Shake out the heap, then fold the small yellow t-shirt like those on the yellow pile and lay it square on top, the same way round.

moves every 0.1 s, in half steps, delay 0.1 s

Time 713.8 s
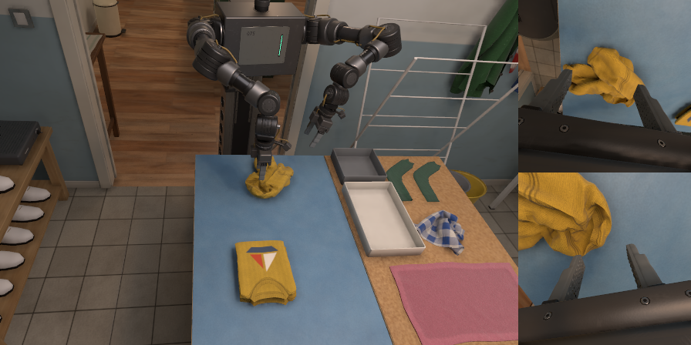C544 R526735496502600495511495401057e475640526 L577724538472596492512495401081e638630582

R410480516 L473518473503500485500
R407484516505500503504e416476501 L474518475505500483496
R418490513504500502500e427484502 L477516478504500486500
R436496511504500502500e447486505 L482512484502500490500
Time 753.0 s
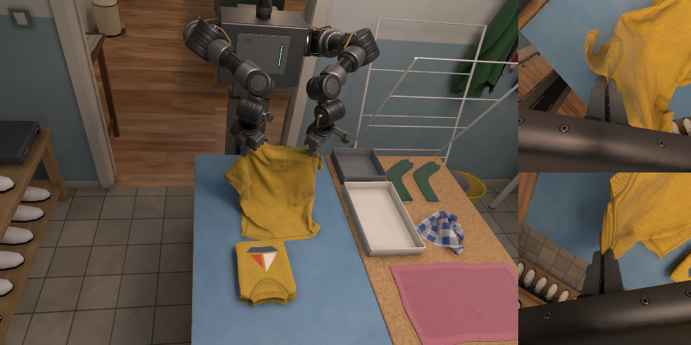C544 R510707488498598521578515439002e472622522 L571706495498598521437515424002e600620535

R496542542506500501500 L496542542507500502500
R494542541506500501500 L497542541506500501500
R494544541506500501500 L494542541506500501500
R496542539507500499500 L496542539506500501500
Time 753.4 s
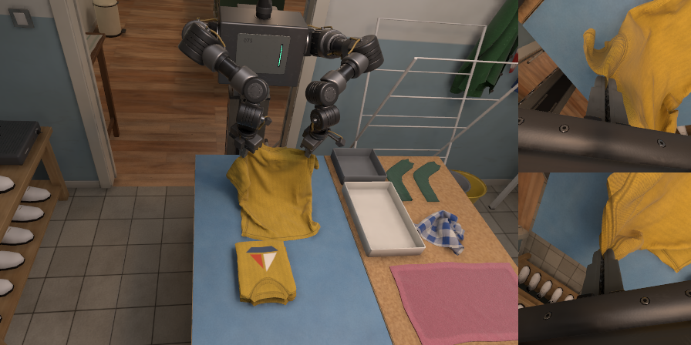C544 R509715497497597525578518439002e468625520 L570715503497597526437518425002e605625535

R497534534506500501500 L495534535506500501500
R497524525 L497526525
R499512514503500500500 L499512514503500500500
hold
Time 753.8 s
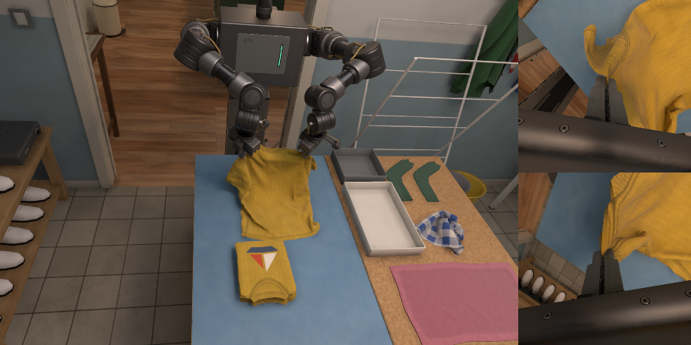C544 R509721503497596528577520440002e464630518 L570721509497596529437520425002e609630534

R500500500
L500500500
hold
hold
hold
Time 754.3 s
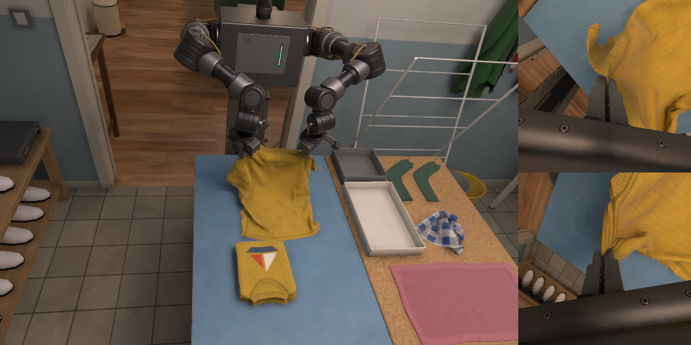C544 R509721503497596529578520440002e464630518 L570721510497596529437520425002e609630534

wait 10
R498506507498504501500 L499506506
R499514514497508503500 L499514514497500500500
R498524523494514502500 L498526523494500499500
R498530530493518503500 L497530528493500498500
R497534534493520503500 L498534533494500499500
